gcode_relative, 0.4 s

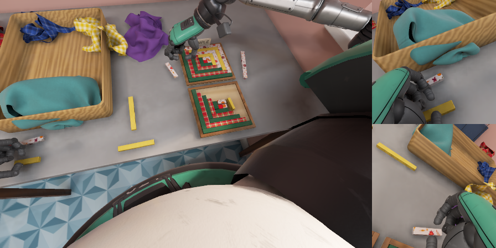R 472 -225 85, 0 0 -100, 37 93 0, 10, tips 17 29 107, 18 64 107, 6 44 74, -10 41 66, -22 39 59. L 377 319 18, -12 -35 -93, -96 26 2, 9, tips 18 -30 107, 18 -65 108, 7 -43 74, -10 -41 66, -21 -39 59. Base. Head -27 61. Camera 108 -30 493, 32 -23 -92, -46 -89 6

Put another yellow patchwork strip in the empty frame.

T1 G91 G1 X0.3 Y-0.1 Z-0.4 A0.0 B0.2 C0.0 S9.1
T2 G91 G1 X-0.3 Y1.3 Z-7.5 A0.0 B0.0 C0.0 S8.7
